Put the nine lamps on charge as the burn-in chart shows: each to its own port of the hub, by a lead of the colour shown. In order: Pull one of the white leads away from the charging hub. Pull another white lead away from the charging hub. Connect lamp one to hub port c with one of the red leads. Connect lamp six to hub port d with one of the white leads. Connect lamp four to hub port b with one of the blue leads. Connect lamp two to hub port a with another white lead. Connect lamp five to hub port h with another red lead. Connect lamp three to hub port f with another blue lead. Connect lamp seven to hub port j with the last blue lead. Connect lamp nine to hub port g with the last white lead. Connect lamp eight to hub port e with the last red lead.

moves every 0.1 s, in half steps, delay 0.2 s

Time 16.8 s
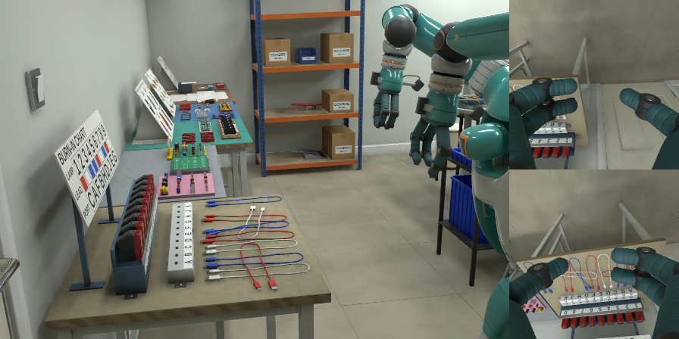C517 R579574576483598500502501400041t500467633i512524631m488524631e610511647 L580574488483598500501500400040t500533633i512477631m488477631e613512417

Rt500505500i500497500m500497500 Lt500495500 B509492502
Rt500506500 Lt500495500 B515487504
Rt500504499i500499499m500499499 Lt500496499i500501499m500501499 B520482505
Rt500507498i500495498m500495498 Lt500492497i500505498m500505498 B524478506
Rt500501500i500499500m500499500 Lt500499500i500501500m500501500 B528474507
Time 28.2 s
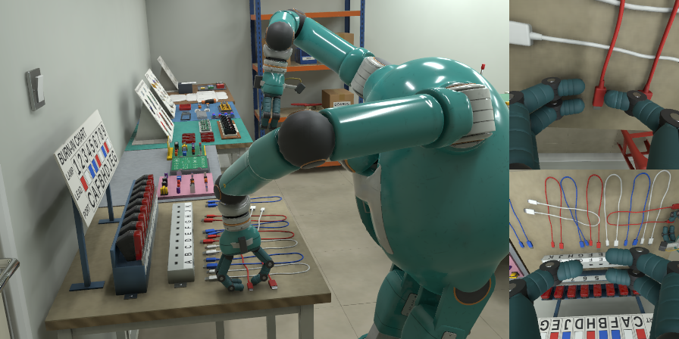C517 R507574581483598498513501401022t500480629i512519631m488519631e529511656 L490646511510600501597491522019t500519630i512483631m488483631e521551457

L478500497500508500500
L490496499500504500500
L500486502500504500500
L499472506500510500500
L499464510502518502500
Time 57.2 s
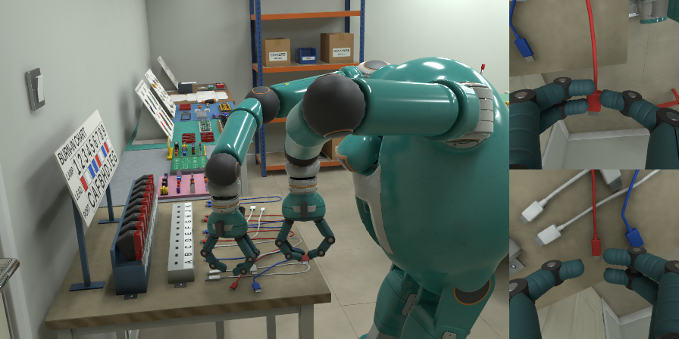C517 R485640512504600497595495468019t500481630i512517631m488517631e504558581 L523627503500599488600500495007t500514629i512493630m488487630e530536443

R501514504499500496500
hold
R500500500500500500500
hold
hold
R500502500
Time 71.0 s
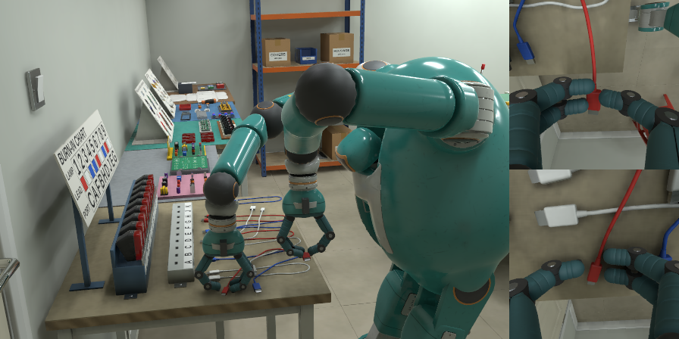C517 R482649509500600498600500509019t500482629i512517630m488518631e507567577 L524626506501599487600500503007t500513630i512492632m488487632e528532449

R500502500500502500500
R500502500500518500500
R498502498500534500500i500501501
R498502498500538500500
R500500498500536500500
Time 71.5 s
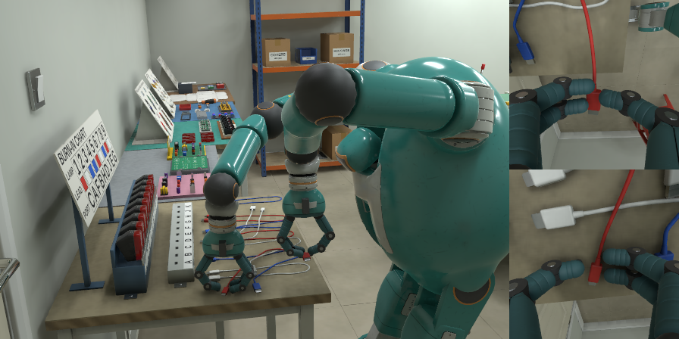C517 R482649509500600498600500500018t500482629i512516630m488517631e507567576 L524626506501599487600500503007t500513630i512492632m488487632e528532449

R502500498500522500500
R500502498500508500500i500502501
R500502500
hold
Rt500504500i500497500m500495499
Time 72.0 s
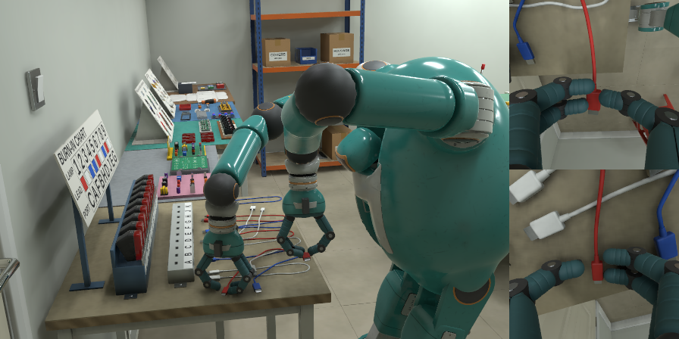C517 R481649508499600498598500479019t500482629i512517630m488517631e508567576 L524626506501599487600500503007t500513630i512492632m488487632e528532449

Rt500505500i500495500m500495500
R500504500m500495500
Rt500504500i500496500m500495500
Ri500496501m500495500
Rt500498500i500496501m500501500
Ri500496501m500501500
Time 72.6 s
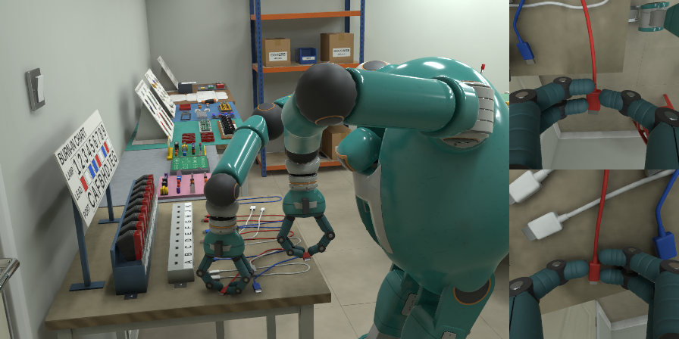C517 R482649508499600498598500479009t500486629i512512630m488512631e508567576 L524626506501599487600500503007t500513630i512492632m488487632e528532449

Rt500503498i500498499m500497498
R498504502t500509495i500495497m500492496
Rt500514492i500492495m500489494
Rt500513492i500491495m500488494
Rt500513492
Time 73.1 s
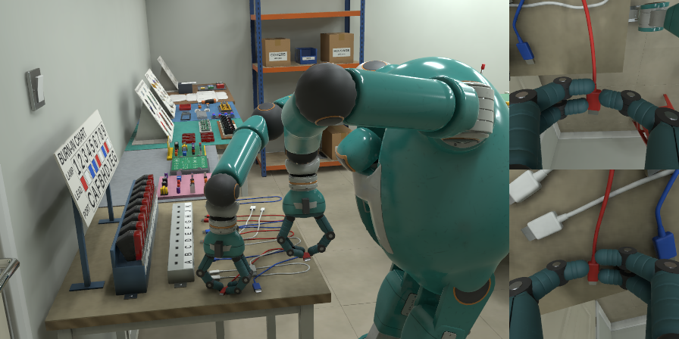C517 R482649508499600498598500479006t500487629i512509629m488511630e508567576 L524626506501599487600500503007t500513630i512492632m488487632e528532449

hold
Rt500513492
Ri500491495
hold
R500496500
R498490502
R491482505500506500500
R486476512500516500500
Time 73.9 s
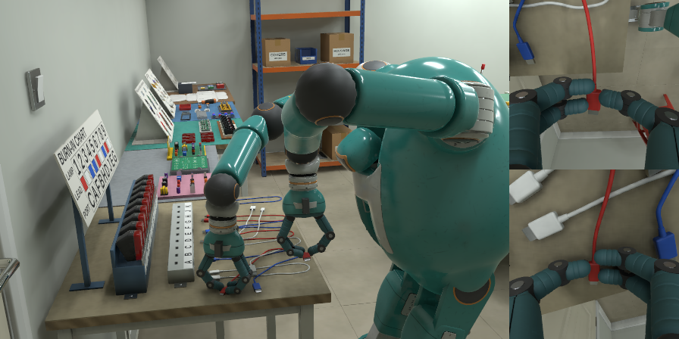C517 R482649508499600498598500479005t500488629i512508629m488511630e508567576 L524626506501599487600500503007t500513630i512492632m488487632e528532449

R479470523500526500500
R472466533498534500500 L498498498
R473462537498538498500e483470534 L493492495500504500500
R477458537500538498500 L487482490500508500500
R485452538500534500500 L478468483502512500500
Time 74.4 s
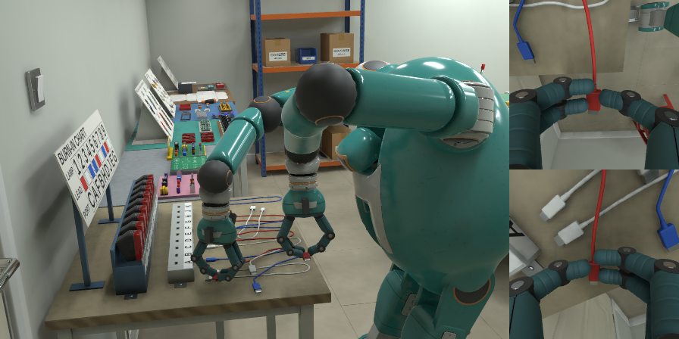C517 R477642513498600498592501461005t500488629i512508629m488511631e505563581 L524626506501599488600500503007t500513630i512492632m488487632e528532448

R493448539500530500500 L469458476502518500500
R495440540500528498500 L463448473500522500500
R495434538500528498500 L459444472498524500500
R496430534500524500500 L457444474500524500500
R499424526500520500500e496450530 L455444476500526500500
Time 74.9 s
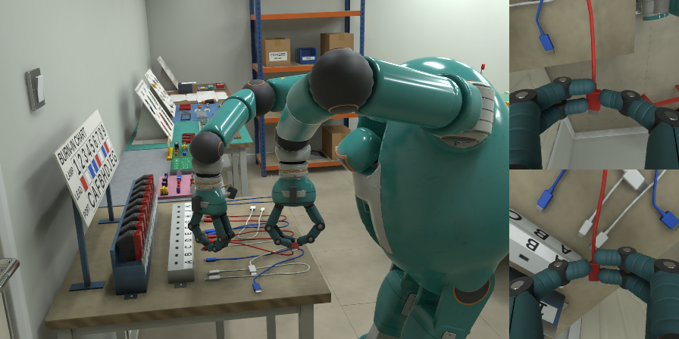C517 R473628524498600498575500434005t500488629i512508629m488511631e501554593 L517616501499599488599500489007t500513630i512492632m488487632e534526443

R505414523500518498500e501444526 L449436475500532500500
R511404522500518498500e503444527 L445430477500536500500
R514402518500516498500e505444523 L442428478500538500500
R516408516500512498500 L444434479498538500500
R515422512500508500500 L452444482498532500500
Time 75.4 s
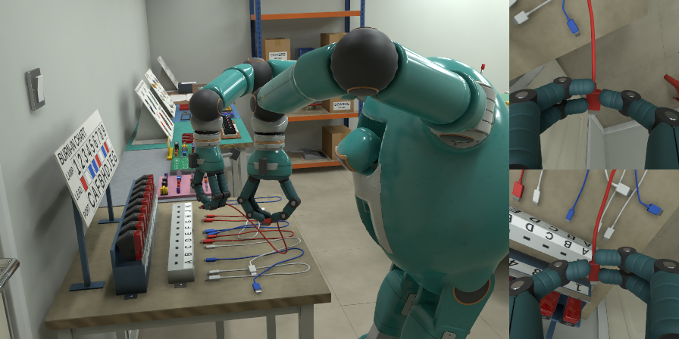C517 R473605532498600499560500420005t500488629i512508629m488511631e500540602 L503599494495599489592500462007t500513630i512492632m488487632e541519438

R511440507500506500500 L463456487500524500500
R506470503500504498500 L481478493500514500500
R500490500
R500500500 L500500500
hold
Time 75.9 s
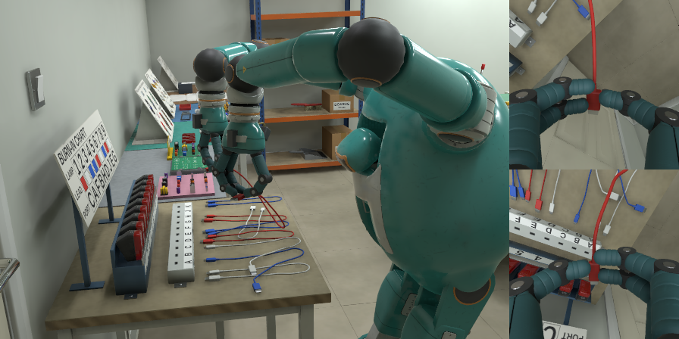C517 R476587534498600499554500416005t500488629i512508629m488511631e502530606 L492585490493599491579500439007t500513630i512492632m488487632e542516438

hold
R500502498501480506500 L495502495496528503500e506496497
R501502496502458514500 L489502489491558507500
R501502494503446521500 L488502484487576508500
R501506494503440523500 L486506482483584510500t500487492i500512493m500512494e512506483
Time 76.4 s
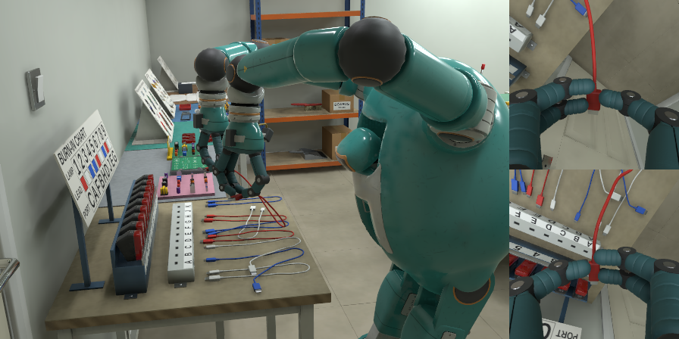C517 R476587534497600499559501419005t500488629i512508629m488511631e502530606 L492585490491599490574500432007t500513630i512492632m488487632e543516438

R499502492507434527500e501490510 L484506482476592511500t500486491i500513492m500513493e514502484
R497502492512430532500e503486506 L482506484470598510500t500485490i500514491m500514492e514502484
R497502490516430534500e503486504 L482504482464600509500e516502486
R497506490520428535500 L482508480459600509500e514504486
R497506490526428536500 L482508482454596510500e514504488
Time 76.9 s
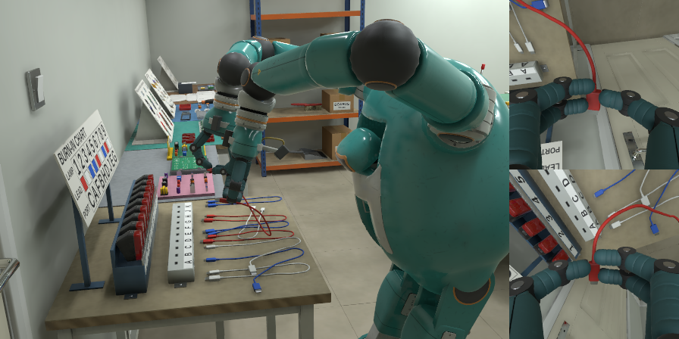C517 R476587532472596496593526473005t500488629i512508630m488511631e502528608 L486586485469594485492482402007t500513630i512492633m488487632e546517433

R495506489529432538500 L482508484448594509500e511502489
R493504489531436540500 L482508484446586509500e507502495
R493510489535442541500 L482510486444578509500e505502493
R489506489537448543500 L481508487444570511500
R485508488537452543500 L483510490444562511500
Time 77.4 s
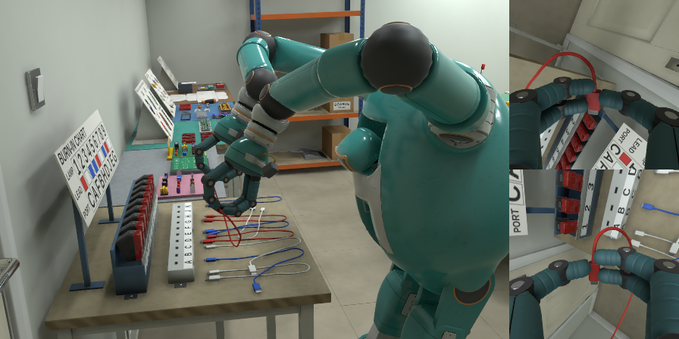C517 R474589529446584492577553535005t500488629i512508630m488511631e503525607 L482589480448583481431446451007t500513630i512492633m488487632e549518430

R474510486542454548500 L485514492442558513500
R460510483547458555500 L483516492438554514500
R446510479551462559500 L481520489433550516500
R436510478554468564500 L481520489431546517500
R430514479553476561500 L481520491429540517500e464514526
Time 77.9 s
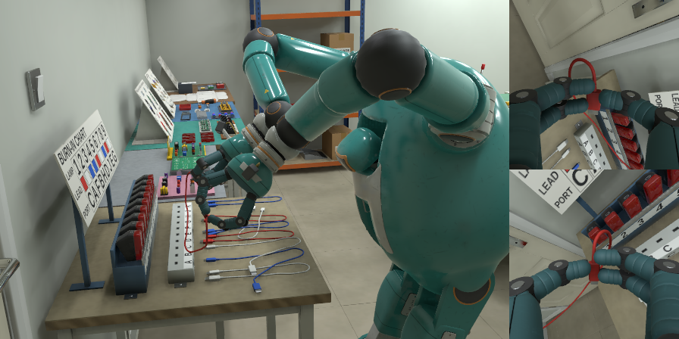C517 R467591526419557488524552582005t500488629i512508630m488511631e504522598 L476591477427564476432433530007t500513630i512492633m488487632e548520431

R428514479551484559500 L481520493429534517500t500486491i500513492m500513493e457516535
R428514483544490552500 L483520494433528518500t500488493i500511493m500511494e457526533
R431516485535494541500 L485520494437522516500e465546518
R439512488525498527500 L484516496444516515500e475558505
R449512489514500516500 L489516494452510512500t500488492m500512494e479552507
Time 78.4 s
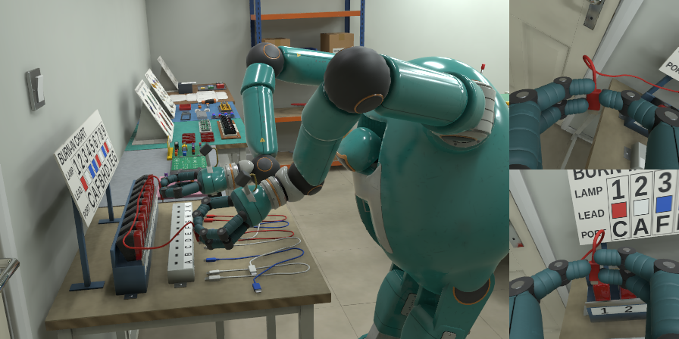C517 R445594519402509485485504599005t500488629i512508630m488511631e507530578 L470597474409530473464471589007t500513630i512492633m488487632e538525438

R456520494505502507500e495546495 L492512497464506509500t500486491i500512492m500513493e485540506
R458524497e491550509 L494508499477504509500t500488493i500511493m500511494e494534499
R460530499e493548507 L496506499489502505500e499522496
R466530498e500540498
R474526499
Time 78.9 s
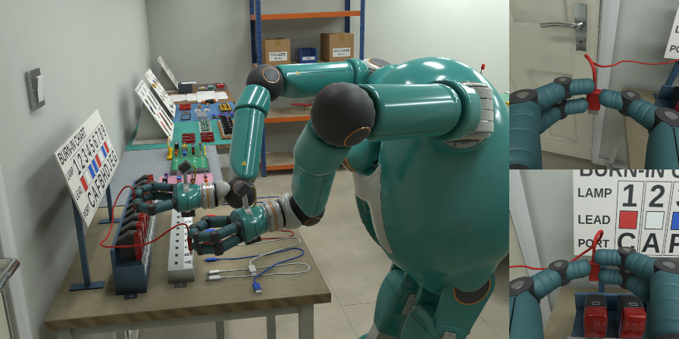C517 R432599517401500486486493599005t500488629i512508630m488511631e506543574 L467600473405511473473501596007t500513630i512492633m488487632e533538439

R482518498
R492514499 L500500500500500500500
L500500500
hold
hold
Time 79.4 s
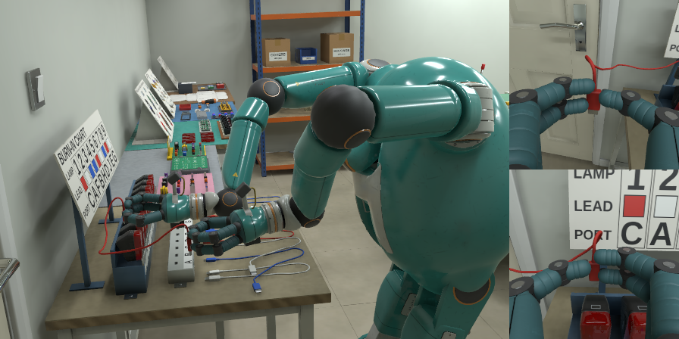C517 R427604516401500486486493599005t500488629i512508630m488511631e507551573 L467600473404511473473501596007t500513631i512492633m488487632e533539439

hold
R508500501
R518502504498500502500
R520502505
R516502502498500500500
R510500501
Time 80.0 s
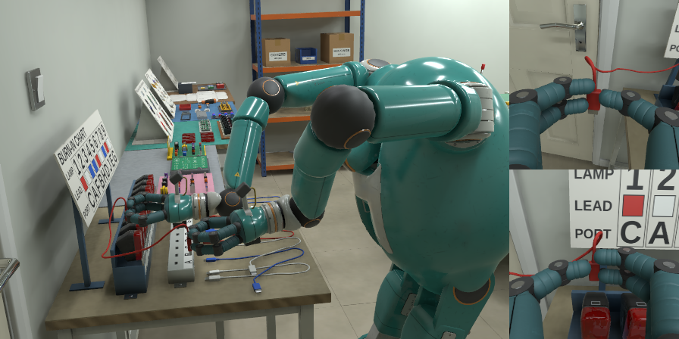C517 R429604516401499485485494599005t500488629i512508630m488511631e506551574 L467600473404511473473501596007t500513631i512492633m488487632e533539439

hold
hold
hold
R500504500
R502510502
R502514502
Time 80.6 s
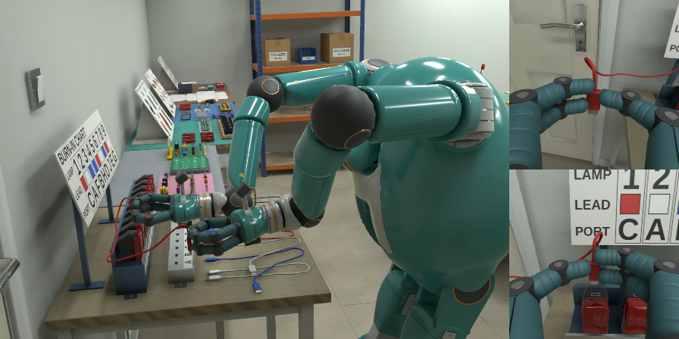C517 R431604517401499485485495599005t500488629i512508630m488511631e506550574 L467600473404511473473501596007t500513631i512492633m488487632e533539439

R500512502
R500512502
R500510500e497512508
R500506500e496514512
R500504502e496512512
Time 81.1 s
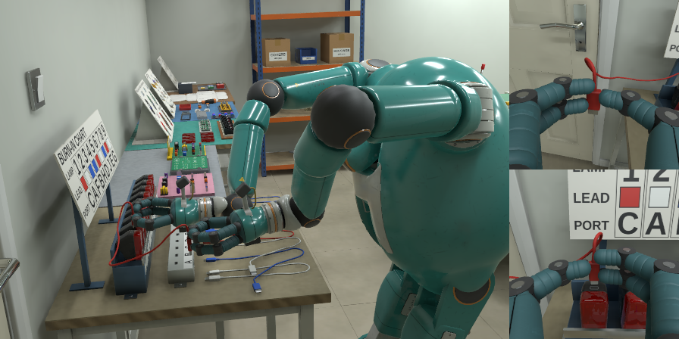C517 R431607517401499485485495599005t500488629i512508630m488511631e506553574 L467600473404511473473501596007t500513631i512492633m488487632e533539439

hold
hold
hold
hold
hold
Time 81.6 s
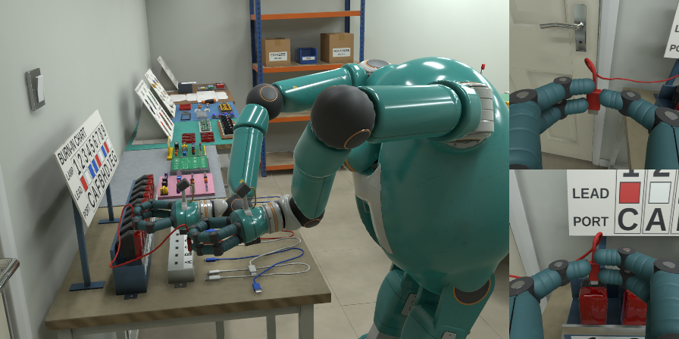C517 R431608517401499485486495599005t500488629i512508630m488511631e506555576 L467600473404511473473501596007t500513631i512492633m488487632e533539439

R500502500
hold
R500504500
R500502500
hold
hold
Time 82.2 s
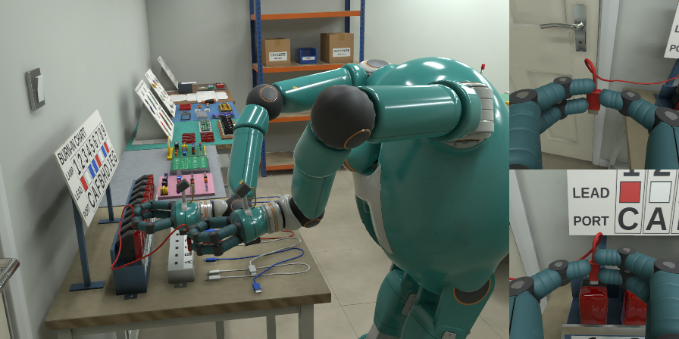C517 R431609517401499485485495599005t500488629i512508630m488511631e506555576 L467600473404511473473501596007t500513631i512492633m488487632e533539439

R500502500
hold
R500502500
hold
hold
R500502500
R500504500
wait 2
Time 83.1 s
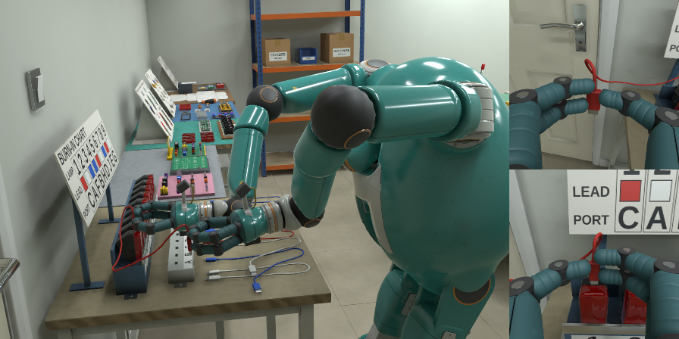C517 R431609517401499485485495599005t500488629i512508630m488511631e506556576 L467600473404511473473501596007t500513631i512492633m488487632e533539439

R500500500
hold
hold
R500502500
R500504500
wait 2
R500500500
R498498500
R496498499
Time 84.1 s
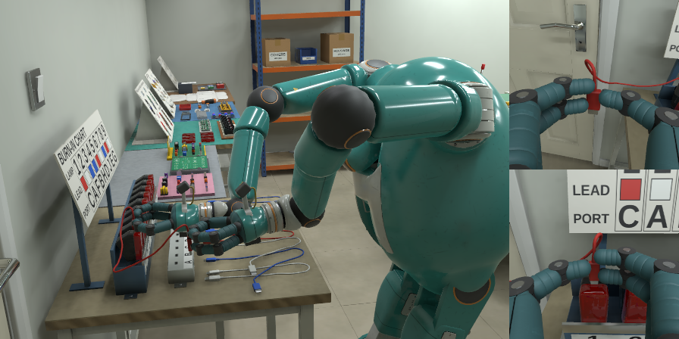C517 R431610517401499485485495599005t500488629i512508630m488511631e506557575 L467600473404511473473501596007t500513631i512492633m488487632e533539439

R492498499
hold
R498500500
R500504500
R500506500
